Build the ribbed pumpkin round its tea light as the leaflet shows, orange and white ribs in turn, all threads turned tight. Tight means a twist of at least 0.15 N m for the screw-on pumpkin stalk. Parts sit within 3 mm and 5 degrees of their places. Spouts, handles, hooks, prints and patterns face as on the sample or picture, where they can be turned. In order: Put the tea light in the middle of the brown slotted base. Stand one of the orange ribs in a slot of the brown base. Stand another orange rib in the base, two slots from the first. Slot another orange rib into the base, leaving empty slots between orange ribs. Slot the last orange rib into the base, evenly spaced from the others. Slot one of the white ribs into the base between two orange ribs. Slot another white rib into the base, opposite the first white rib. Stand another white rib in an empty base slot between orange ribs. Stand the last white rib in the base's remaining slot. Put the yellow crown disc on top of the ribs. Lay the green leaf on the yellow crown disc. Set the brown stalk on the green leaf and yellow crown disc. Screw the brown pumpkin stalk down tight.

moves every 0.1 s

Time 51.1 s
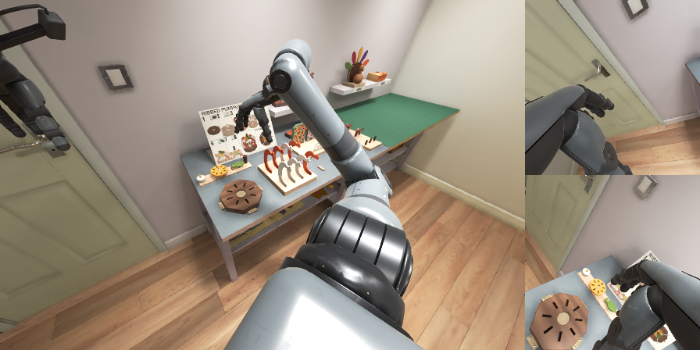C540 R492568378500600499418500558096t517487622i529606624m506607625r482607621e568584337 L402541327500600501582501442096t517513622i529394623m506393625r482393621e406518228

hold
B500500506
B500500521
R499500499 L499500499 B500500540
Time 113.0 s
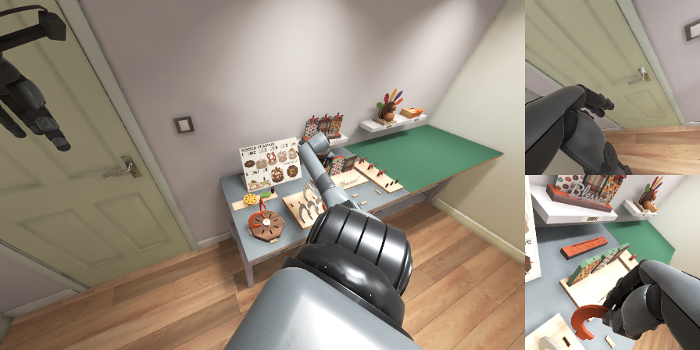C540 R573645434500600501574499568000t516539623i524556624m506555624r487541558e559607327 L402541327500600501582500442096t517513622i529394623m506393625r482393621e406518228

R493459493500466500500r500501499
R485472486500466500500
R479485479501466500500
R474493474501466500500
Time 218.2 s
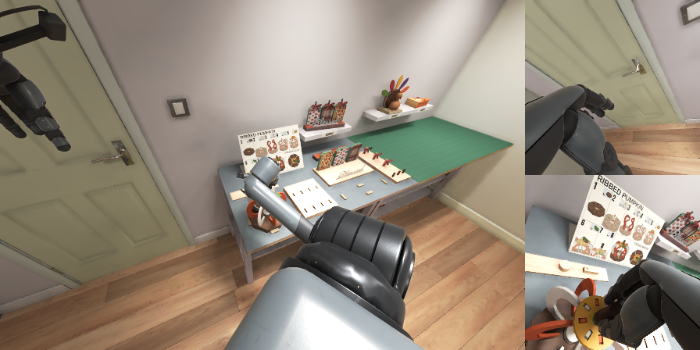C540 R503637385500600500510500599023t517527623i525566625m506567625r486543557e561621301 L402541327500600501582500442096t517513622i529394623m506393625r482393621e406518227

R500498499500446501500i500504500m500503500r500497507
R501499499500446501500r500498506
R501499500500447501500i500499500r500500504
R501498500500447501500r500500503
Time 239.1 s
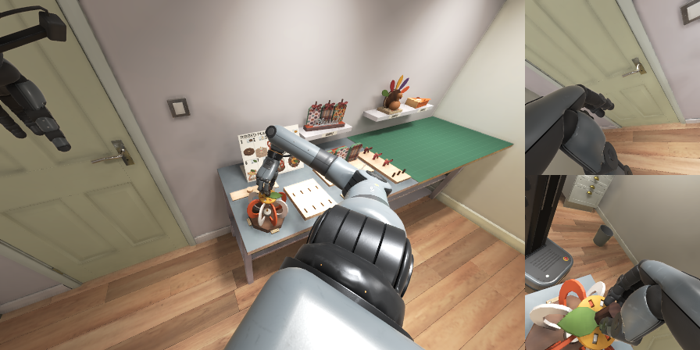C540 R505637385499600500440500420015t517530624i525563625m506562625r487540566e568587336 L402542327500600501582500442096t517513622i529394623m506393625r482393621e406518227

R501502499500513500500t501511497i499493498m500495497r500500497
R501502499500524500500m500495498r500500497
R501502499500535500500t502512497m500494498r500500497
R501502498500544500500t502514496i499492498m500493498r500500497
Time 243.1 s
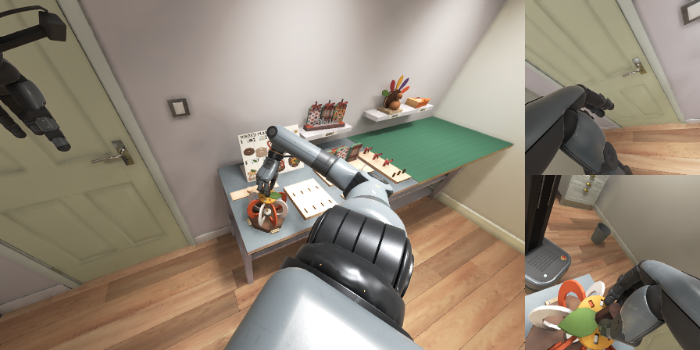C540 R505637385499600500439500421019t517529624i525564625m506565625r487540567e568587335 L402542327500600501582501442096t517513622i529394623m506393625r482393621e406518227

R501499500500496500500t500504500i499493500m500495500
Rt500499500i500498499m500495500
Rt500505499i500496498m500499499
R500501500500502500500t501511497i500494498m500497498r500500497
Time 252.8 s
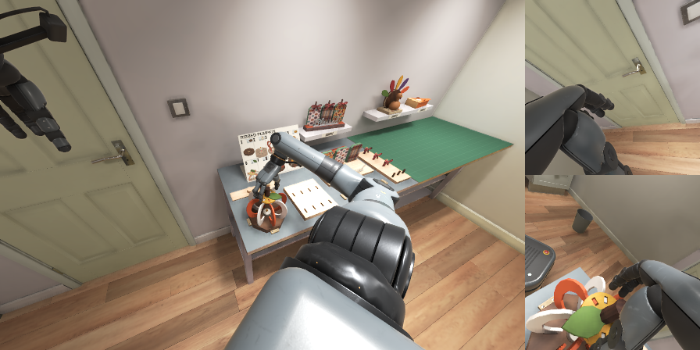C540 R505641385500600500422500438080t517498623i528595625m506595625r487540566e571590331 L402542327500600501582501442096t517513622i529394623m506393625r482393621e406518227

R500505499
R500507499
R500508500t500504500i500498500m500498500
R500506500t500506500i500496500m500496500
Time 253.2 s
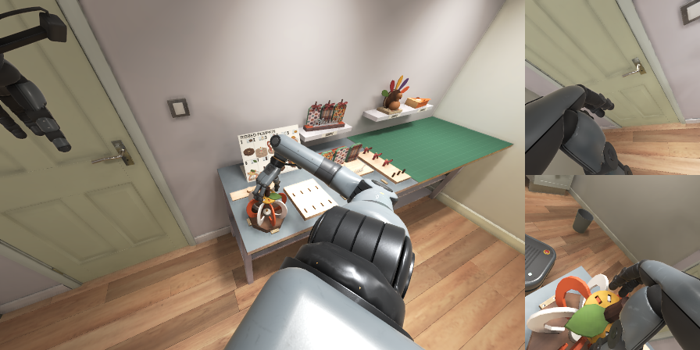C540 R505644385500600500422500437079t517499623i528594625m506595625r487540566e571591331 L402542327500600501582501442096t517513622i529394623m506393625r482393621e406518227

R500503500t500506500m500496500
R500502500500499500500t500501500i500496500m500501500
R500502500500498500500t500502500i500500499m500500499
R501502500500495499500t500509501i500497501m500497500r500500499
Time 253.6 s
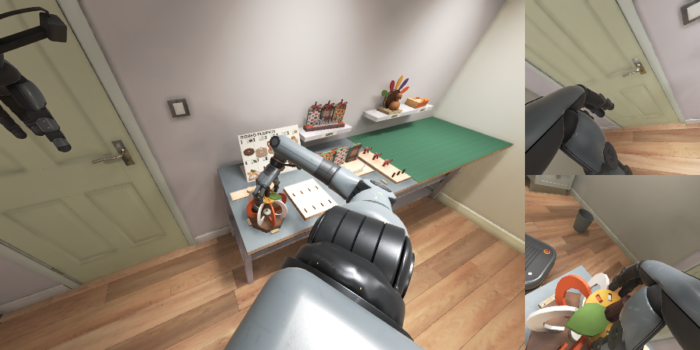C540 R504645385500600500423500436076t517501623i528593624m506594625r487540566e570591331 L402542327500600501582501442096t517513622i529394623m506393625r482393621e406518228

R501502500500492499500m500496500r500500498
R500502499499491500500i500495501r500500497
R500503499499491500500m500495500
R500503499500491500500r500501498
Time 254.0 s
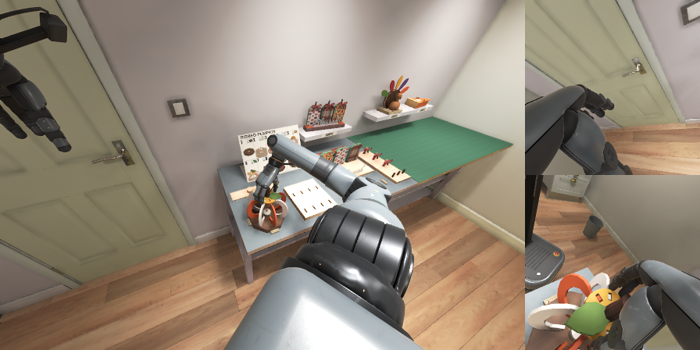C540 R504645385500600500430500428074t517502624i528593625m506593624r487540564e568591334 L402542327500600501582501442096t517513622i529394623m506393625r482393621e406518228

R500503499500492500500
R501503499
hold
Rt497509500m500497500r500500499
hold
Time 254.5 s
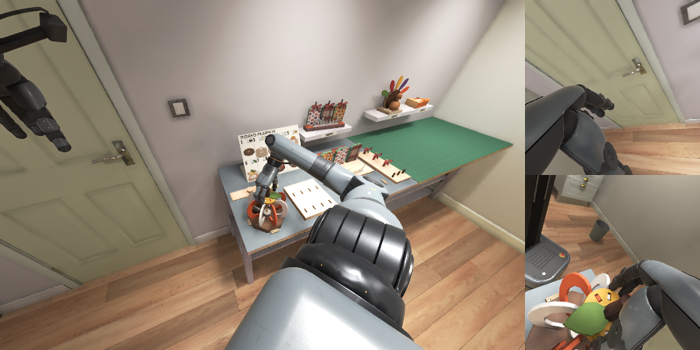C540 R504645385500600500435500424074t518502624i528593625m506592624r487541562e567590334 L402542327500600501582501442096t517513622i529394623m506393625r482393621e406518228

Rt498507500i500497500m500498500
R501502499t500502500i500499500m500499500
R501500499t501499500i500501500m500501500r500500501
R501499499t501499500i500502500m500501500
R501498499t500498500i500503500m500502500
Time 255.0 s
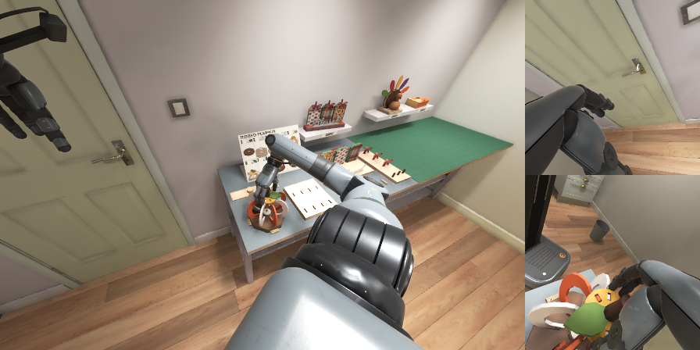C540 R504645385500600500435500424077t518500623i528594625m506594624r487541562e567590334 L402542327500600501582500442096t517513622i529394623m506393625r482393621e406518227

R501495499t500498500i500503500m500503500
R500490499t500494500i501506500m500506500
R500482500t499492500m500508500r500499502
R500477500i500504500m500506500r500499503
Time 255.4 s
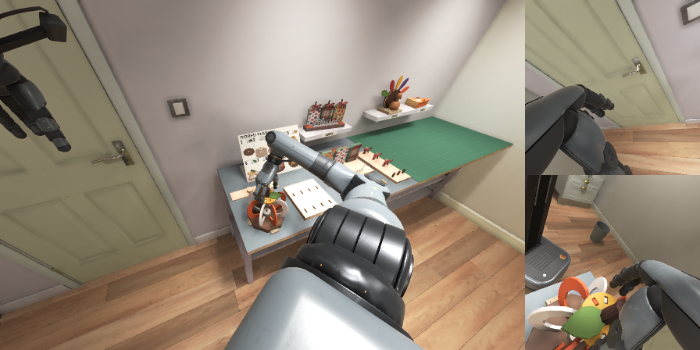C540 R504641385500600500436500424089t518494623i528600625m506600625r487541563e567589335 L402542327500600501582501442096t517513622i529394623m506393625r482393621e406518227

R500480500i500502500
R500487499r500500502
R500494500
R500498500
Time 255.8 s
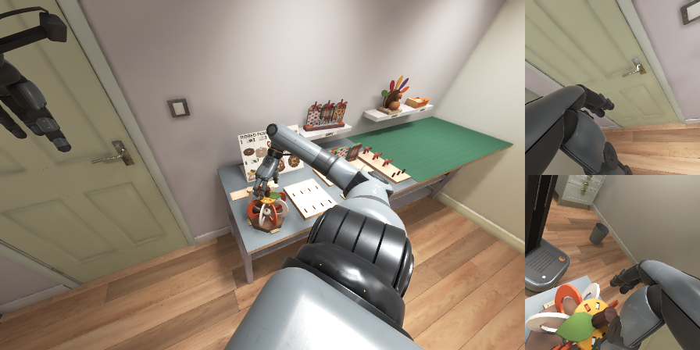C540 R504635385500600500436500423095t517491623i529602625m506603625r487540566e568587335 L402542327500600501582501442096t517513622i529394623m506393625r482393621e406518227

hold
hold
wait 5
R499495500e501495502
R500488499
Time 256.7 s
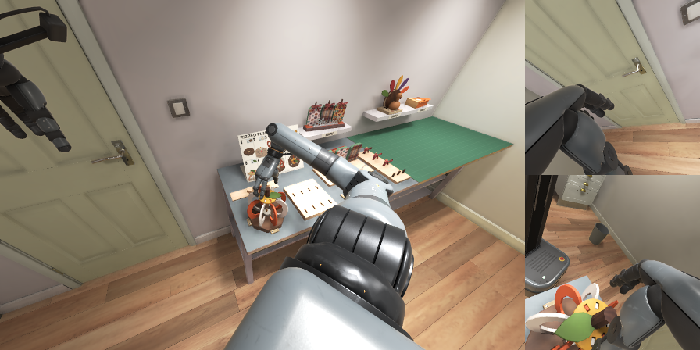C540 R504634385500600500436500423095t517491623i529602625m506603625r487540566e568586335 L402542327500600501582500442096t517513622i529394623m506393625r482393621e406518227

R501477497
R502467495
R503458491e513474500
R505453487e516471498
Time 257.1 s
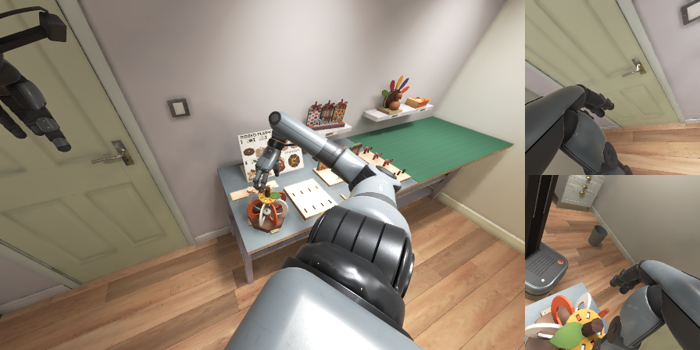C540 R505623383500600500436500423095t517491623i529602625m506603625r487540566e572580335 L402542327500600501582500442096t517513622i529394623m506393625r482393621e406518227

R506450484e516471496
R507454484e514475495
R505465488
R503479492
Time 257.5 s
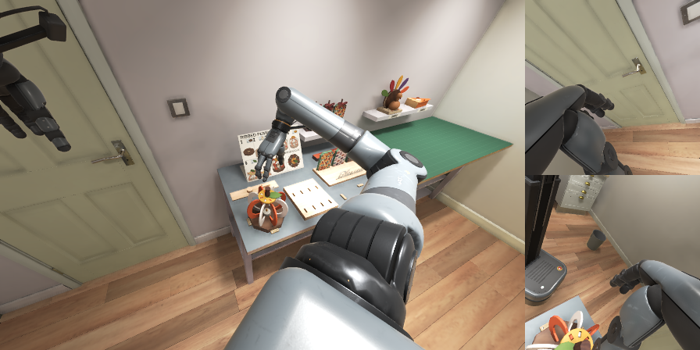C540 R508601377500600500436500423095t517491623i529602625m506603624r487540566e577570334 L402541327500600501582501442096t517513622i529394623m506393625r482393621e406518228

R501491496
hold
hold
R500500500
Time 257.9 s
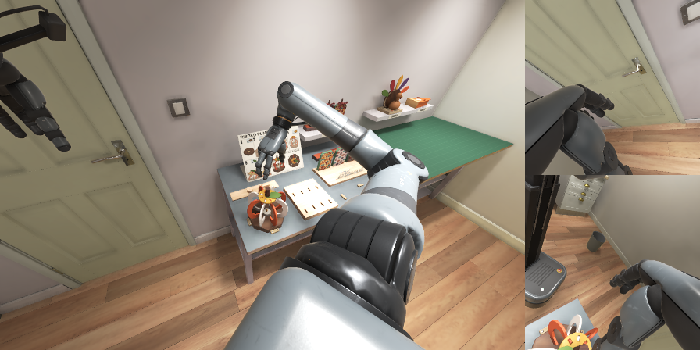C540 R508599376500600500436500423095t517491623i529602625m506603624r487540566e578570333 L402541327500600501582500442096t517513622i529394623m506393625r482393621e406518227

hold
hold
hold
hold
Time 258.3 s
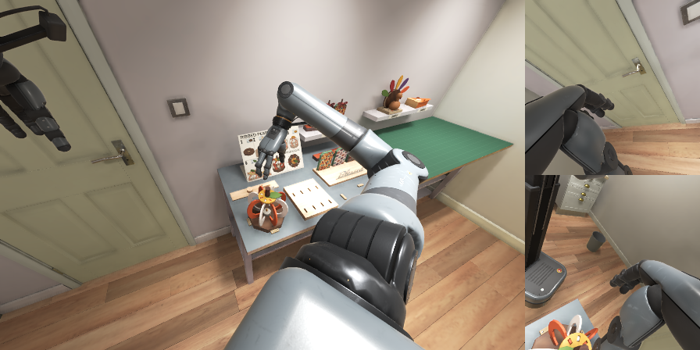C540 R508599376500600500436500423095t517491623i529602625m506603625r487540566e578570334 L402541327500600501582501442096t517513622i529394623m506393625r482393621e406518227

hold
hold
hold
hold
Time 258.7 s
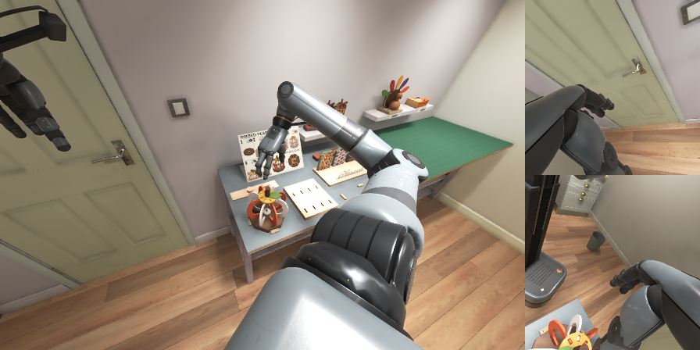C540 R508599376500600499436500423095t517491623i529602625m506603624r487540566e578570333 L402541327500600501582501442096t517513622i529394623m506393625r482393621e406518227

done
